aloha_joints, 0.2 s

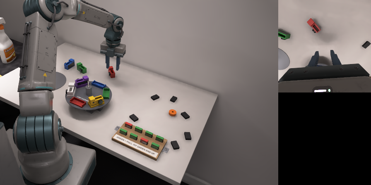R joints -25 44 -46 88 34 63 -28, 623 -39 118, -1 0 -100, -1 -100 0, 39. Torso joints 486. Camera -363 -355 759, 78 14 -61, 23 -97 8
[-0.445, 0.767, -0.805, 1.529, 0.590, 1.107, -0.486, 0.36, 0.486]

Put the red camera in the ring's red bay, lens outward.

[-0.378, 0.886, -0.736, 1.292, 0.602, 1.186, -0.604, 0.36, 0.486]
